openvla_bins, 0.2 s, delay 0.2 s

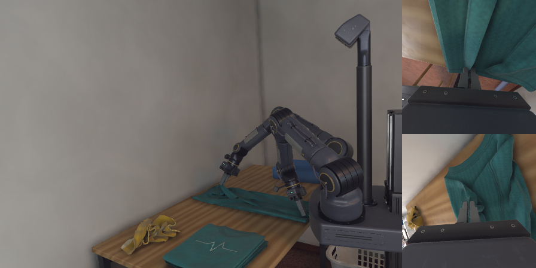R 122 286 1825, -48 88 6, 75 37 55, 4. L 481 369 1470, 31 92 -25, 60 2 80, 4. Base. Camera 1404, -8 -99 -15

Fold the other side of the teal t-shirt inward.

130 135 132 126 130 131 15 128 128 128 128 128 128 13 128 128 128
